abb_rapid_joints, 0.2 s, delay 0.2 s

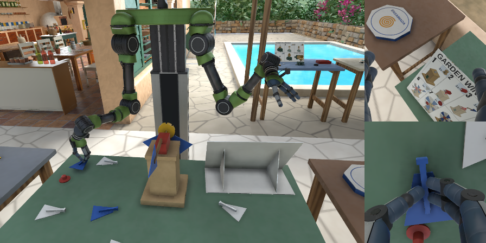R joints 24 -2 102 -36 -87 -108, 412 -434 45, 2 4 -100, 15 99 4, 2, tips 0 -9 144, 12 10 147, -12 10 146. L joints 70 19 129 61 -106 92, 381 632 410, 54 50 -68, 72 -69 6, 126, tips 0 75 145, 12 -74 147, -12 -74 147. Torso joints 615. Base. Camera 1417 260 797, -89 -11 -44, -11 99 -2
T_ROB_R: MoveAbsJ [24.4,-1.9,101.6,-35.6,-87.4,-107.9], vmax, fine, tool0;
T_ROB_R: g_MoveTo 2.1;
T_ROB_R: Set_thumb [0.0,-9.5,144.1];
T_ROB_R: Set_index [11.5,9.6,146.6];
T_ROB_R: Set_middle [-11.5,9.8,145.9];
T_ROB_L: MoveAbsJ [69.8,19.1,129.4,61.3,-106.1,92.0], vmax, fine, tool0;
T_ROB_L: g_MoveTo 126.1;
T_ROB_L: Set_thumb [0.0,75.2,145.4];
T_ROB_L: Set_index [11.5,-74.1,146.5];
T_ROB_L: Set_middle [-11.5,-74.1,146.5];
Set_torso [615.2];
Set_base [0.0,0.0,0.0];

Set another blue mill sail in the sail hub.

T_ROB_R: MoveAbsJ [18.6,-14.9,124.9,-34.0,-90.3,-96.3], vmax, fine, tool0;
T_ROB_R: g_MoveTo 0.0;
T_ROB_R: Set_thumb [0.0,8.1,134.7];
T_ROB_R: Set_index [11.5,-7.5,138.5];
T_ROB_R: Set_middle [-11.5,-5.6,138.7];
